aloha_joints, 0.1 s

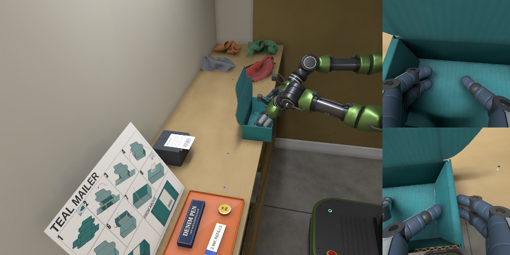R joints -9 -16 108 40 -53 72, 500 -115 902, 66 -4 -75, -4 -100 3, 20, tips 0 -14 139, 12 24 145, -12 23 146. L joints -24 -6 98 25 -51 90, 530 34 883, 60 9 -79, 1 -99 -11, 45, tips 0 32 146, 12 -30 147, -12 -29 147. Torso joints 725. Base. Camera 388 1133 1674, 30 -76 -58, -95 -30 -10
[-0.413, -0.097, 1.712, 0.438, -0.897, 1.574, 0.36, 0.000, 0.032, 0.146, 0.012, -0.030, 0.147, -0.012, -0.029, 0.147, -0.165, -0.286, 1.889, 0.700, -0.921, 1.257, 0.16, 0.000, -0.014, 0.139, 0.012, 0.024, 0.145, -0.012, 0.023, 0.146, 0.725, 0.000, 0.000, 0.000]

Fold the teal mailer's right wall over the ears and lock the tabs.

[-0.417, -0.091, 1.689, 0.431, -0.898, 1.576, 0.46, 0.000, 0.045, 0.147, 0.012, -0.030, 0.147, -0.012, -0.031, 0.146, -0.158, -0.271, 1.831, 0.749, -0.837, 1.165, 0.16, 0.000, -0.013, 0.139, 0.012, 0.024, 0.145, -0.012, 0.023, 0.145, 0.725, 0.000, 0.000, 0.000]
